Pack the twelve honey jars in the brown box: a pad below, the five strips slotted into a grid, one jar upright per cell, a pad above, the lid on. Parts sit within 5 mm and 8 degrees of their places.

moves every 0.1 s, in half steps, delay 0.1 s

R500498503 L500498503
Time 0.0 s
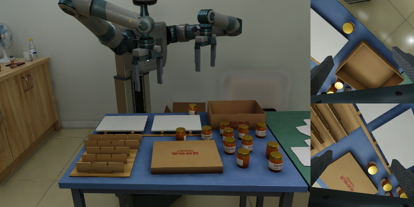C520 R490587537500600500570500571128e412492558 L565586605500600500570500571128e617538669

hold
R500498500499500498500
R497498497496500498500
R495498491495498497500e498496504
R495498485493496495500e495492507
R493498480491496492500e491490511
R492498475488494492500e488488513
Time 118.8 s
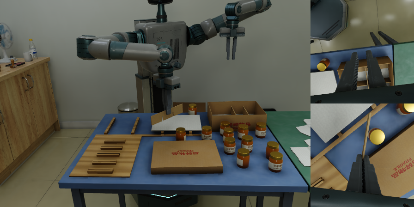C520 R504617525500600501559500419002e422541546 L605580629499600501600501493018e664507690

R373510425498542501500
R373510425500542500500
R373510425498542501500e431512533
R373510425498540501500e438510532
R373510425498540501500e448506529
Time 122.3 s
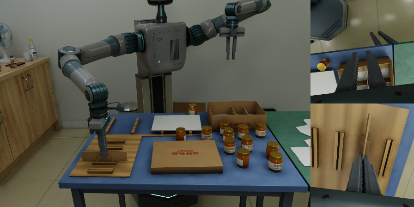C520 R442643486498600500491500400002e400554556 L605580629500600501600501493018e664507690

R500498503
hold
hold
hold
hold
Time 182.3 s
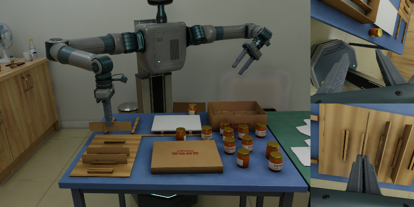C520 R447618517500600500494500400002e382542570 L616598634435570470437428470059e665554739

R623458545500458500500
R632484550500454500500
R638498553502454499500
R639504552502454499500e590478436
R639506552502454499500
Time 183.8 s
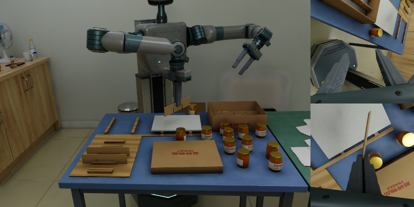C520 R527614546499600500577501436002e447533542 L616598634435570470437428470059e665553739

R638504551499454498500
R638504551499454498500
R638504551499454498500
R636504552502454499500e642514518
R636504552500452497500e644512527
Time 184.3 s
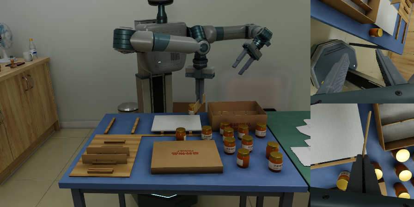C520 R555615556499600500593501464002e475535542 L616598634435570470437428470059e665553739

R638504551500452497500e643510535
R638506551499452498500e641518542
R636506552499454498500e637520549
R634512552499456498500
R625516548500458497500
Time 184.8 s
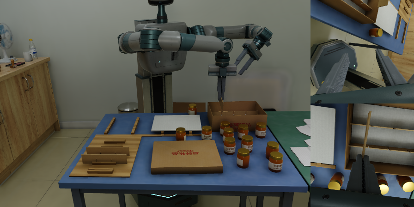C520 R582617565499600500600501496002e503538551 L616598634435570470437428470059e665553739

R596526536500468497500
R562532523499478498500
R528524511
R508514503
hold
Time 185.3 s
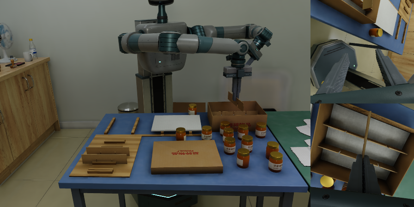C520 R598622571499600500599501514002e516542557 L616598634435570470437428470059e665553739

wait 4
R496498501
hold
hold
R496498501
hold
hold
hold
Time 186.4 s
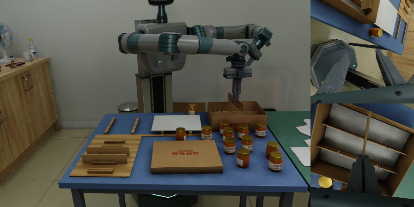C520 R598622571499600500599501514002e515543557 L616598634435570470437428470059e665553739

R497510500
R497522500
R497532500502510499500
R497534500502520499500
R497528500500530500500
R497524500500532500500
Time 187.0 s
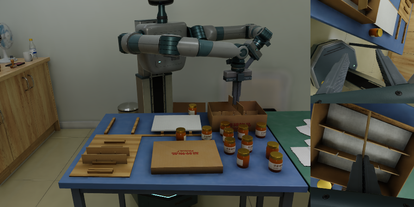C520 R598627571499600501600501508002e515546557 L616598634435570470437428470059e665553739

R497520500500526500500
R497520500500516500500
R496514501500508500500
hold
hold
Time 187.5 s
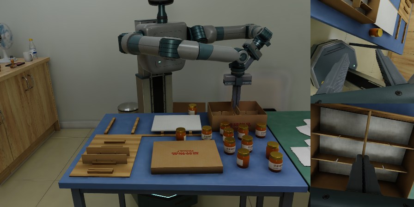C520 R598632571499600501600501494002e516548557 L616598634435570470437428470059e665553739

hold
hold
R498502501500502500500
R497506503
R497510503
R497512503499502498500
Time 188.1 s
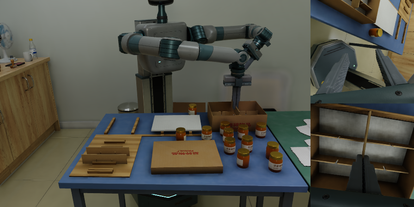C520 R598633571499600501600501493002e516549557 L616598634435570470437428470059e665553739

R498512501
R497514500
R497514500500500500500
R497514500
R498512501
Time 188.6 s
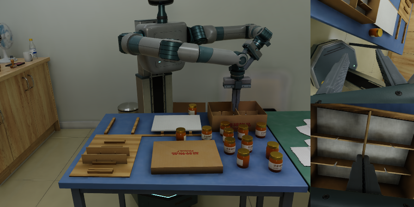C520 R598636571499600500600501492002e516551557 L616598634435570470437428470059e665553739

R498512501
R498514501
R498514501
R498514501
R497512500
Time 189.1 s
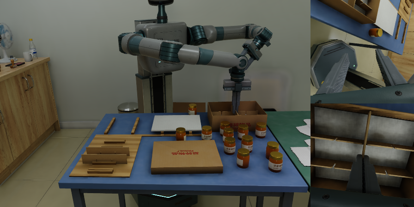C520 R598639571499600500600501492002e516553557 L616598634435570470437428470059e665553739

R496510501
R496510501
R496510501
R496512501
R497512500
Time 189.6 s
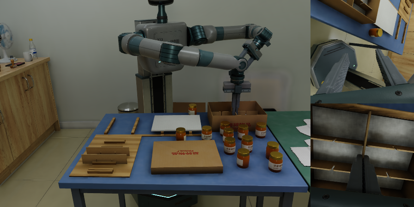C520 R598641571499600500600501492002e516554557 L616598634435570470437428470059e665553739

R498514501
R498514501
R498510501
R498506501
hold
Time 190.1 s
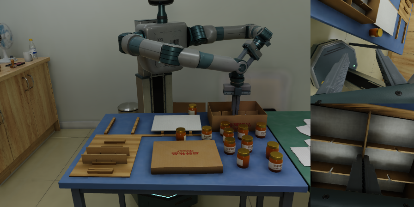C520 R598644571499600500600501492002e517556558 L616598634435570470437428470059e665553739

hold
R497500503500500500512
hold
hold
hold
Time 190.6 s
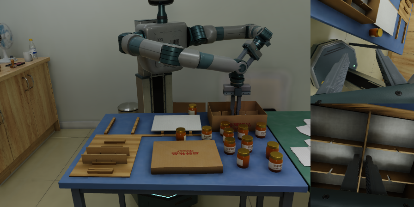C520 R598644571499600500600501492014e517556558 L616598634435570470437428470059e665553739

R497492500
R497478500
R497454500
R497418500
R493386498
R477370491500506500500
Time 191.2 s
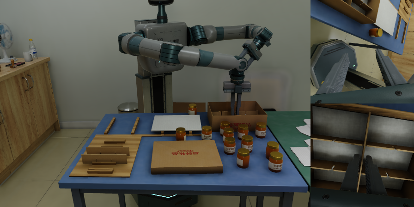C520 R598637571499600500600501492014e516550557 L616598634435570470437428470059e665553739

R452374481500514500500e455418478
R418404465500524500500
R388440451500532500500
R367472443500538500500
R359490439503540500500
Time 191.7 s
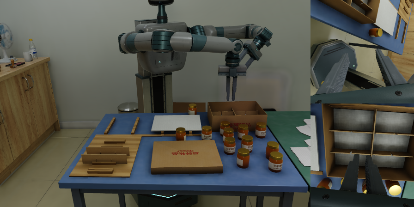C520 R586617565500600500598500480014e500537549 L616598634435570470437428471059e665553739

R357498438501540502500
R357500440501540502500e364492464
R357500440501540502500e363488472
R356500439500542500503e361492479
R356502439500542500500e362496486
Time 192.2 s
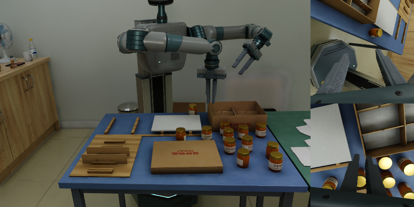C520 R558617553500600500589500454014e471535542 L616598634435570470437428471059e664553739

R356502439500542500500
R356502439501542502500
R356502439501540502500
R356502439500540503500
R356502439498540501500
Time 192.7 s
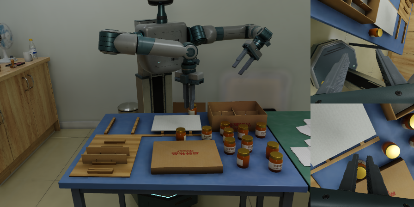C520 R530618540500600501572500430017e443536541 L616598634435570470437428470059e664554739

R356502439498542501500e373504527
R356502439500542500500e375504533
R356500439500542500500
R357500438500540500500
R356502439500540503500
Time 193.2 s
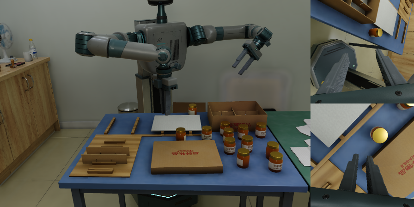C520 R502618528500600500549500413017e417537548 L616598634435570470437428470059e664553739

R356502439500540503503
R356502439500542503500e408514547
R357502438500542500500e418508546
R357502438500542500500
R359502439500540500500
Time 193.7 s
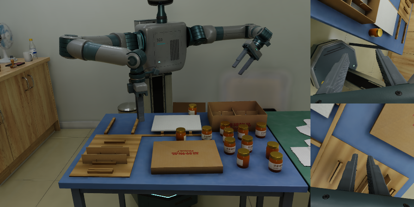C520 R474619515500600501523501403020e399540557 L616598634435570470437428470059e664553739

R359508439498540501500
R364520442498538501500
R381550449498534501500
R404574461498528501500
R438582477
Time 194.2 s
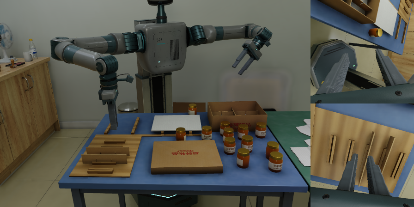C520 R448623503501600501497501400020e389545564 L616598634435570470437428470059e665553739

R468568488
R489542496e505508496
hold
hold
R500500503
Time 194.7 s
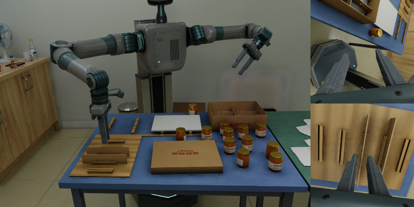C520 R442634501500600501492501400020e389547564 L616598634435570470437428470059e665553739

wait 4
R501498502
hold
hold
R501498502
hold
hold
R500500503
R500508503
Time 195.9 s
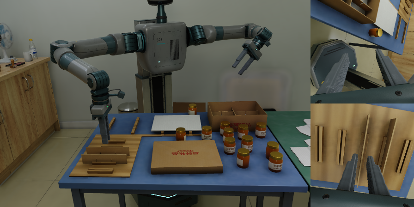C520 R442634501500600500492500400020e389547564 L616598634435570470437428470059e665553739

R500520503500502500500
R498540501
R498554501
R498554501
R498544501
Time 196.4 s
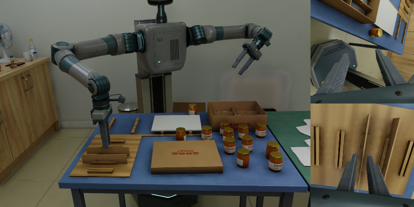C520 R443642501500600501491501400020e390550563 L616598634435570470437428470059e665553739

R498528501
hold
hold
R500500503500500500480
R500498503
